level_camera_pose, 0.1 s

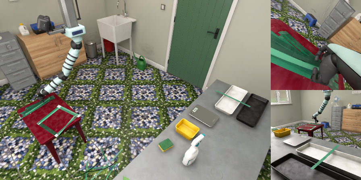R -1121 1361 1391, 4 100 -3, -74 5 67, 11, tips 16 28 108, 22 64 109, 5 43 75, -11 40 67, -27 37 59. Base. Camera 1872, 0 65 76, 100 0 0
R220840598504600497426505567011t500500500i500500500m500500500r500500500l500500500 B500500500

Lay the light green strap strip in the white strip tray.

R222845602503600497427505568011
